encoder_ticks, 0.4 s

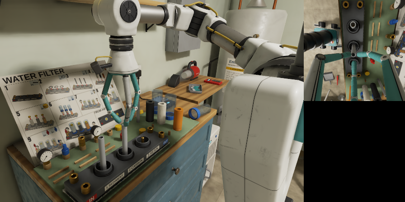R joints 114 18 -91 105 -70 91 -70, 377 62 165, 1 -1 -100, 92 -39 2, 21, tips 0 -17 199, 13 8 199, -16 8 199. Torso joints 322. Base. Camera -37 363 433, 66 -65 -38, -70 -71 2
3348,2250,1015,3245,1250,3084,1255,21,0,-17,199,13,8,199,-16,8,199,322,0,0,2048

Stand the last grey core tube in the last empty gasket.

3346,2343,1004,3219,1239,3114,1139,33,0,-22,199,20,12,199,-21,12,199,322,0,0,2048
